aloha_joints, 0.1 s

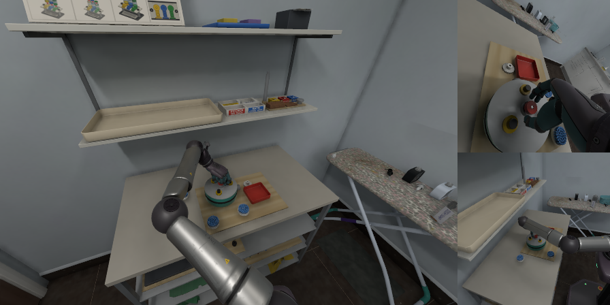R joints -31 78 -81 54 39 95 98, 633 -57 115, 0 0 -100, -52 -85 0, 37, tips 15 21 124, 24 73 125, 6 73 125, -10 40 66, -22 39 59. Torso joints 697. Base. Camera 26 124 741, 77 -29 -57, -35 -94 0
[-0.548, 1.364, -1.416, 0.948, 0.674, 1.666, 1.709, 0.39, 0.015, 0.021, 0.124, 0.024, 0.073, 0.125, 0.006, 0.073, 0.125, -0.010, 0.040, 0.066, -0.022, 0.039, 0.059, 0.697, 0.000, 0.000, 0.000]

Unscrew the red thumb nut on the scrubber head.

[-0.548, 1.365, -1.416, 0.949, 0.674, 1.666, 1.709, 0.30, 0.015, 0.028, 0.124, 0.024, 0.067, 0.125, 0.006, 0.067, 0.125, -0.010, 0.040, 0.066, -0.021, 0.039, 0.060, 0.697, 0.000, 0.000, 0.000]
